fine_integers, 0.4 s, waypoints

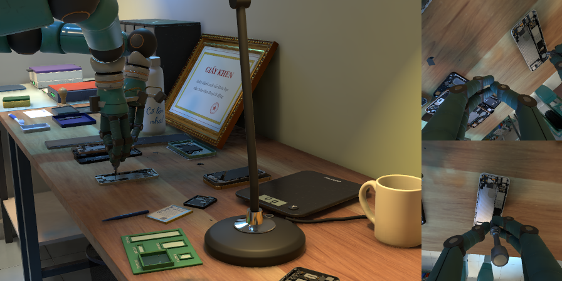R 516 -84 59, 1 0 -100, 15 -99 0, 3, tips 0 -9 145, 12 9 146, -12 13 145. L 580 46 55, -29 -12 -95, -70 -65 29, 0, tips 0 6 145, 12 -4 146, -12 -3 146. Base. Camera 172 -1256 391, 43 87 -25, 90 -45 -2
51645,-8411,5894,31317,2384,130,304,0,-926,14513,1152,874,14591,-1151,1303,14545,58009,4556,5464,26503,-11751,-3185,0,0,567,14510,1152,-393,14625,-1151,-317,14632,0,0,0

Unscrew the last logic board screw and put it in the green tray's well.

51311,-8234,5699,28412,13295,90,0,0,1100,13468,1152,-54,14200,-1152,-944,13498,58031,4557,5455,26502,-11750,-3187,0,0,388,14444,1151,-241,14542,-1151,-162,14586,22,0,0
